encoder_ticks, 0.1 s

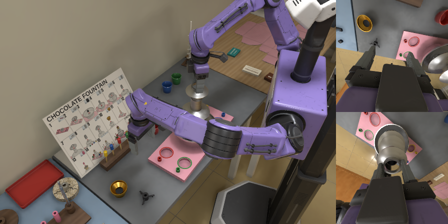R joints 151 3 56 92 -1 -89 57, 406 39 330, 0 0 -100, 48 -88 0, 49. L joints 134 42 38 91 -32 -87 38, 544 288 209, 0 0 -100, -28 -96 1, 90. Torso joints 741. Base. Camera 208 963 1116, 23 -67 -71, -95 -33 0
3762,2086,2687,3098,2039,1037,2698,49,3577,2522,2477,3084,1689,1058,2481,90,741,0,0,2048

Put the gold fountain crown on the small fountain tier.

3761,2085,2688,3103,2036,1045,2699,39,3484,2541,2475,2997,1637,1105,2388,90,742,0,0,2048
